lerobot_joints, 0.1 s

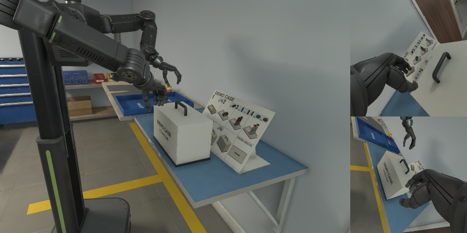R joints 28 100 -55 118 -40 32 104, 381 -330 1121, 11 17 -98, 53 83 20, 33, tips 13 17 105, 18 62 106, 3 62 105, -11 62 102, -23 63 92. L joints 103 27 -127 125 22 -65 115, 486 32 1124, 25 -9 -96, -94 21 -27, 35, tips 13 -15 104, 18 -63 105, 3 -63 105, -10 -63 102, -23 -65 92. Torso joints 918. Base. Camera 374 -1051 1357, 11 93 -36, 99 -11 3
{"right_j1.pos": 28.0, "right_j2.pos": 100.3, "right_j3.pos": -55.1, "right_j4.pos": 118.1, "right_j5.pos": -39.5, "right_j6.pos": 31.7, "right_j7.pos": 104.3, "right_grip.pos": 41, "right_thumb_x.pos": 13.2, "right_thumb_y.pos": 16.6, "right_thumb_z.pos": 104.6, "right_index_x.pos": 17.5, "right_index_y.pos": 61.6, "right_index_z.pos": 105.5, "right_middle_x.pos": 3.3, "right_middle_y.pos": 62.2, "right_middle_z.pos": 105.1, "right_ring_x.pos": -10.7, "right_ring_y.pos": 61.7, "right_ring_z.pos": 102.2, "right_little_x.pos": -23.5, "right_little_y.pos": 63.2, "right_little_z.pos": 91.9, "left_j1.pos": 103.1, "left_j2.pos": 26.8, "left_j3.pos": -126.9, "left_j4.pos": 125.0, "left_j5.pos": 21.9, "left_j6.pos": -65.5, "left_j7.pos": 114.8, "left_grip.pos": 44, "left_thumb_x.pos": 13.0, "left_thumb_y.pos": -15.5, "left_thumb_z.pos": 104.3, "left_index_x.pos": 18.1, "left_index_y.pos": -63.5, "left_index_z.pos": 104.9, "left_middle_x.pos": 3.0, "left_middle_y.pos": -62.9, "left_middle_z.pos": 105.3, "left_ring_x.pos": -10.5, "left_ring_y.pos": -63.3, "left_ring_z.pos": 102.3, "left_little_x.pos": -22.9, "left_little_y.pos": -65.2, "left_little_z.pos": 92.2, "t1.pos": 918.1, "forward.pos": 0.0, "left.pos": 0.0, "turn_left.pos": 0.0}

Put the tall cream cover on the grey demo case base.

{"right_j1.pos": 28.1, "right_j2.pos": 100.3, "right_j3.pos": -55.1, "right_j4.pos": 117.9, "right_j5.pos": -39.4, "right_j6.pos": 32.0, "right_j7.pos": 104.2, "right_grip.pos": 41, "right_thumb_x.pos": 13.1, "right_thumb_y.pos": 16.7, "right_thumb_z.pos": 104.6, "right_index_x.pos": 17.5, "right_index_y.pos": 61.7, "right_index_z.pos": 105.5, "right_middle_x.pos": 3.3, "right_middle_y.pos": 62.3, "right_middle_z.pos": 105.1, "right_ring_x.pos": -10.5, "right_ring_y.pos": 61.5, "right_ring_z.pos": 102.4, "right_little_x.pos": -23.5, "right_little_y.pos": 63.3, "right_little_z.pos": 91.9, "left_j1.pos": 104.3, "left_j2.pos": 31.9, "left_j3.pos": -127.9, "left_j4.pos": 128.0, "left_j5.pos": 20.4, "left_j6.pos": -62.5, "left_j7.pos": 111.9, "left_grip.pos": 44, "left_thumb_x.pos": 13.0, "left_thumb_y.pos": -15.3, "left_thumb_z.pos": 104.4, "left_index_x.pos": 18.1, "left_index_y.pos": -63.4, "left_index_z.pos": 104.9, "left_middle_x.pos": 3.0, "left_middle_y.pos": -63.1, "left_middle_z.pos": 105.3, "left_ring_x.pos": -10.5, "left_ring_y.pos": -63.4, "left_ring_z.pos": 102.3, "left_little_x.pos": -22.8, "left_little_y.pos": -65.2, "left_little_z.pos": 92.2, "t1.pos": 917.5, "forward.pos": 0.2, "left.pos": 0.0, "turn_left.pos": 0.0}
